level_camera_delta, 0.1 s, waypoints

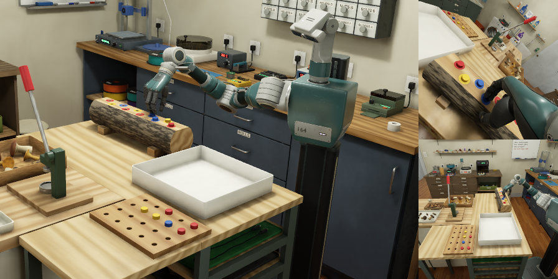R -160 659 2111, -4 100 -4, -55 -5 -84, 33, tips 15 23 125, 23 71 125, 6 70 125, -10 41 66, -22 39 60. Base. Camera 800, 2 34 94, 100 -6 0

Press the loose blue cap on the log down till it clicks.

R498497502506500495502t500500500i502502502m500504503r500500499l500500500 B500501500
